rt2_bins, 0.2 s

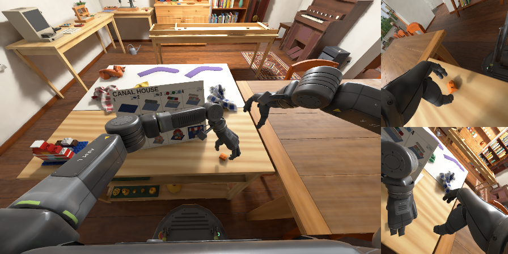R 440 -258 223, 0 0 -100, 98 18 0, 76, tips 15 2 125, 24 93 126, 6 92 125, -10 40 66, -22 39 60. L 378 -168 51, 0 0 -100, 57 82 0, 53, tips 15 -13 124, 24 -81 126, 7 -81 125, -10 -40 66, -22 -40 59. Base. Head -1 48. Camera 96 -4 585, 64 -1 -77, -2 -100 0

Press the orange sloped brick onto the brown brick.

0 128 128 128 128 128 128 54 128 128 128 128 128 128 128 128 128 128 128 128 128 128 128 128 127 116 126 128 131 144 128 124 128 128 131 128 128 131 128 128 128 128 128 128 128 128 128 128 128 128
